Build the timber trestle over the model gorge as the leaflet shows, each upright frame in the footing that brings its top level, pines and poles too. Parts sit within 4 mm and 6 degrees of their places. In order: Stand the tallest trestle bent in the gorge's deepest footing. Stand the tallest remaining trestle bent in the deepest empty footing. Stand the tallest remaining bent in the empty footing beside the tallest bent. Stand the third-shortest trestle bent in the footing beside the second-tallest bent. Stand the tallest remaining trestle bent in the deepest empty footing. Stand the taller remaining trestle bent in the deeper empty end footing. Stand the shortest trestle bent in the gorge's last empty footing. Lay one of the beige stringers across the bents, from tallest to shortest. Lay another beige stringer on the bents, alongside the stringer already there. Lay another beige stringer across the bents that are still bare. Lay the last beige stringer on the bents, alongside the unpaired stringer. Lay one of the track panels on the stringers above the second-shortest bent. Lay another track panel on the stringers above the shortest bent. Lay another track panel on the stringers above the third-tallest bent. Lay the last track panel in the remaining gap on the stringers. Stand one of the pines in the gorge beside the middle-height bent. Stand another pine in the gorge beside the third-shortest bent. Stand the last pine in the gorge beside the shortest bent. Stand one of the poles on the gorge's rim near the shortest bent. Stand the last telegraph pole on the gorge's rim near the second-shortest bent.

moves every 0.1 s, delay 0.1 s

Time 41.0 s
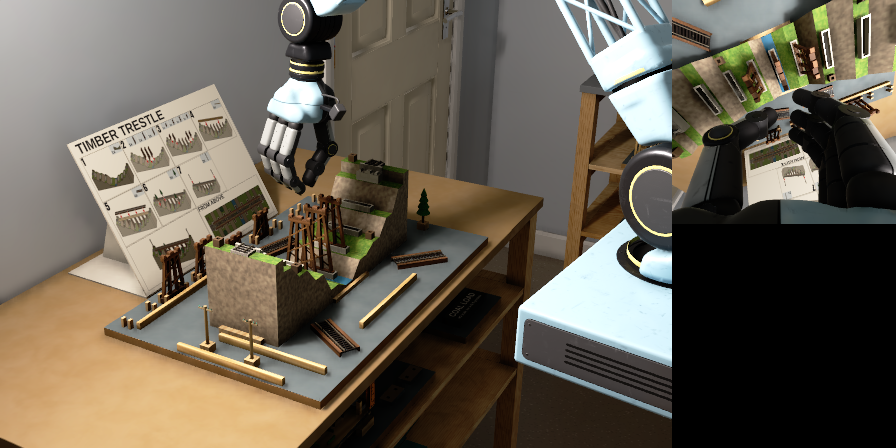C525 R484660644491599494418489444017t500479676i530519678m500519678r470519678e565523592

R477508496501518500500
R477508496501518500500
R477507497501518500500
R478507497501518500500
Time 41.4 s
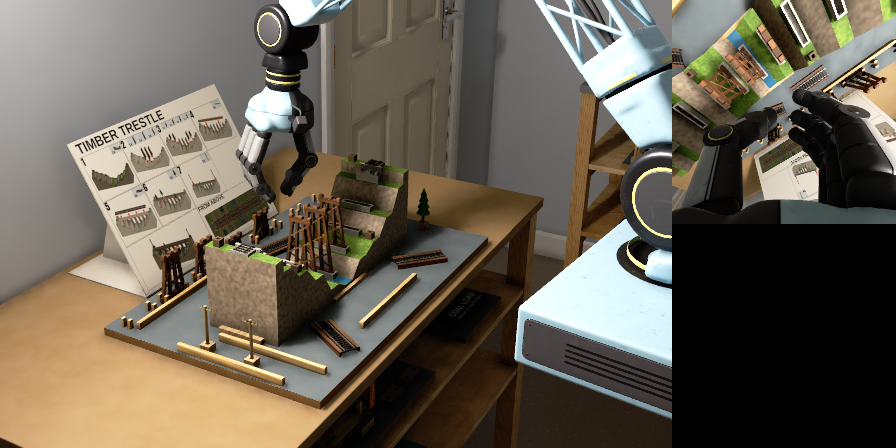C525 R473663642490599496406489468017t500479676i530519678m500519678r470519678e556527590

R478507497500518500500
R477507497500518500500
R477508497501518500500
R476508496501518500500
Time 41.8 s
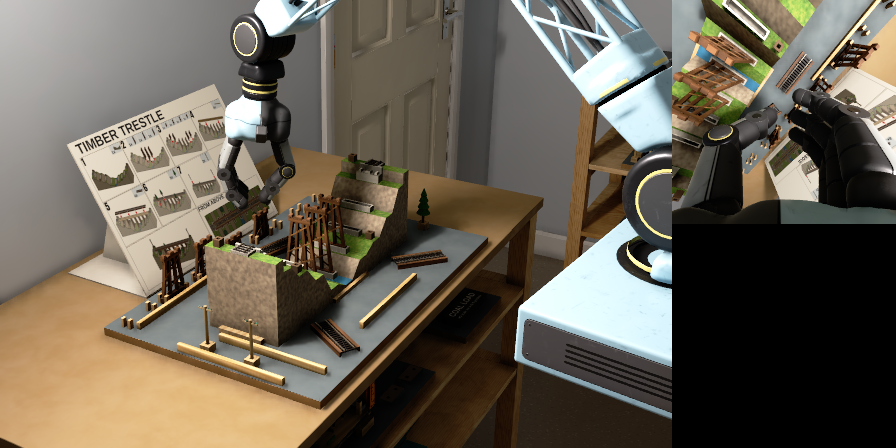C525 R464666641490599499401490496017t500479676i530519678m500519678r470519678e547531587

R476508496500518500500
R475508497500517500500
R475509497501517500500
R475511496501518500500
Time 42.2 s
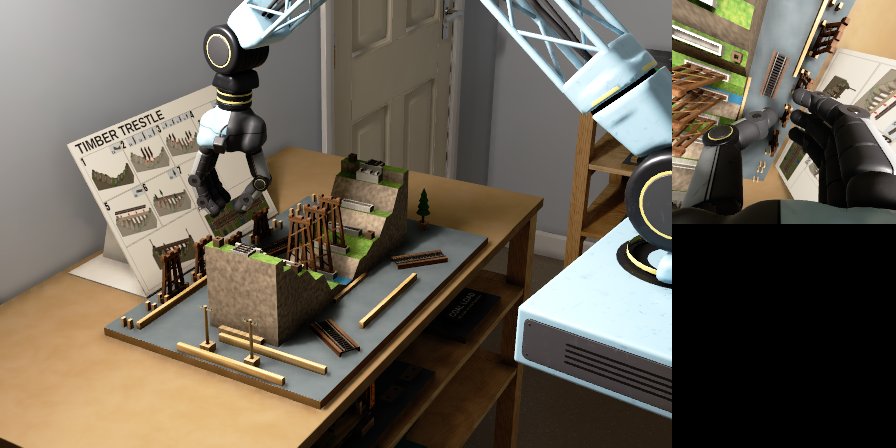C525 R453670640490600501403490522017t500479676i530519678m500519678r470519678e537537583

R475515496500518500500
R480517498500515500500
R488518499501510500500
R495514499501505500500
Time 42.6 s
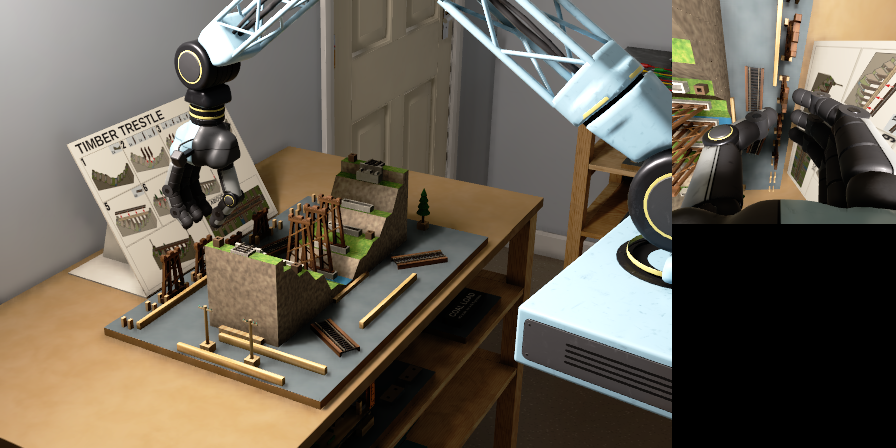C525 R443676638492600503412491547017t500479676i530519678m500519678r470519678e528545579

hold
hold
hold
hold
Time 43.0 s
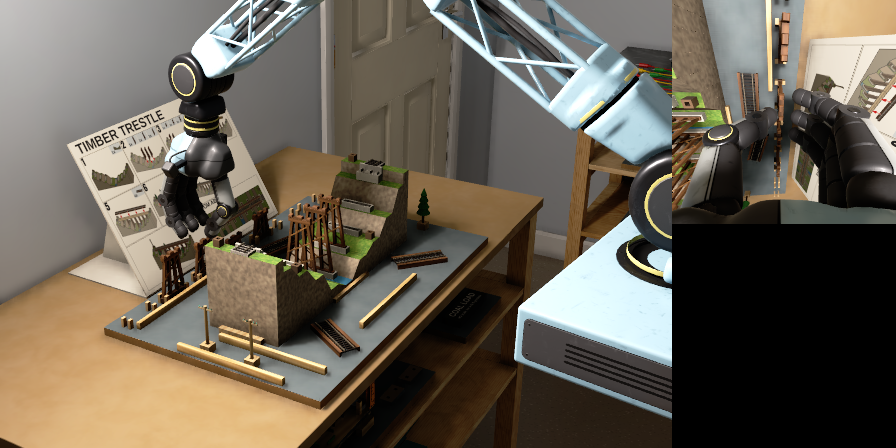C525 R441680638492600505414491550017t500479676i530519678m500519678r470519678e525548579

R500508499
R501515499
R501516499
R500511500
